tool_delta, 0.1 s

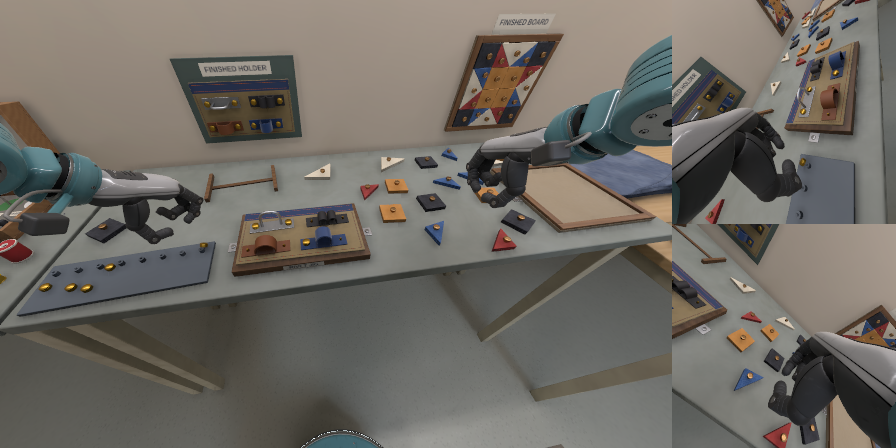R 253 249 309, 0 100 0, -15 0 99, 4, tips 18 33 107, 18 61 108, 6 44 74. L -280 297 275, 0 100 0, -53 0 -85, 11, tips 18 -29 106, 17 -66 108, 6 -43 74. Base. Head -9 46. Camera 381, 0 72 70, 100 0 0

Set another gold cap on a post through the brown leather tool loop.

R500500500500500500499t500500500i500500500m500499500 L468546501500500503501t500500500i500500501m500500501
